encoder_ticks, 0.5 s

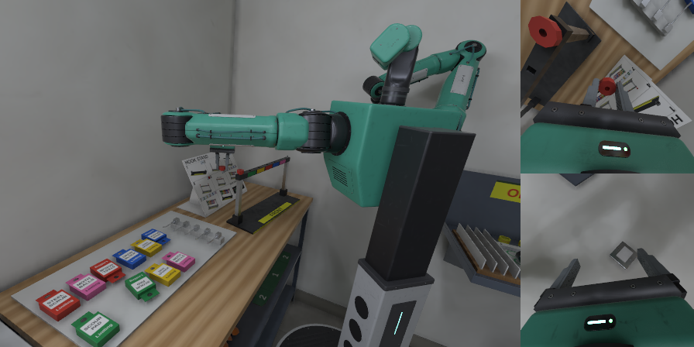R joints 155 34 -121 138 -69 114 -94, 362 -284 552, 25 -78 -57, 25 63 -74, 110. L joints 76 79 -80 110 87 -88 17, 494 469 263, 0 -1 -100, 23 97 -1, 31. Torso joints 796. Base. Camera -608 605 608, 91 -27 -31, -25 -96 9
3814,2430,675,3618,1262,3345,983,110,2916,2949,1142,3297,3039,1051,2243,31,796,0,0,2048

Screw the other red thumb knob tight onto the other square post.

3815,2430,675,3619,1263,3345,984,110,2943,2759,1172,3221,3028,981,2555,21,796,0,0,2048
